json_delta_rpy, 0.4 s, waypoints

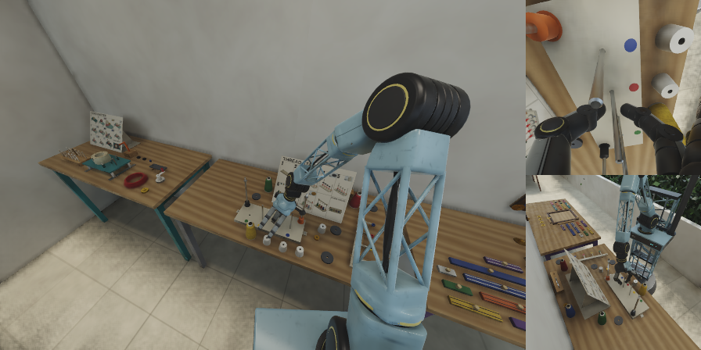R 604 149 62, 7 25 -96, -84 54 8, 21, tips 0 -24 176, 30 123 158, 0 21 177, -30 123 158. Base. Camera 26 207 827, 77 3 -64, 3 -100 0

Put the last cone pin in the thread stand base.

{"arm": {"position": {"x": 5.3, "y": -8.6, "z": 98.0}, "rotation": {"roll": -0.1, "pitch": -0.3, "yaw": -4.4}, "thumb": {"thumb_x": 0.0, "thumb_y": -0.4, "thumb_z": 0.0}, "index": {"index_x": 0.0, "index_y": 1.2, "index_z": -1.5}, "middle": {"middle_x": 0.0, "middle_y": 0.3, "middle_z": 0.1}, "ring": {"ring_x": 0.0, "ring_y": 2.0, "ring_z": -1.1}}}
